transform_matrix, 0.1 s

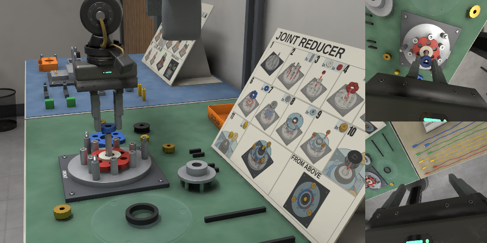R 517 -350 370, 0 0 -100, 0 -100 0, 110. L 460 157 105, 0 0 -100, -98 -18 0, 28. Base. Camera 481 -652 398, 14 93 -34, 99 -15 1
right matrix: 1.000 0.000 -0.001 0.517 0.000 -1.000 0.000 -0.350 -0.001 0.000 -1.000 0.370; gripper: 0.110
left matrix: 0.182 -0.983 -0.003 0.460 -0.983 -0.182 0.001 0.157 -0.001 0.003 -1.000 0.105; gripper: 0.028
base: 0.000 0.000 0.000

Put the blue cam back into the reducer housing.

left matrix: 0.182 -0.983 -0.002 0.459 -0.983 -0.182 0.000 0.157 0.000 0.002 -1.000 0.097; gripper: 0.000
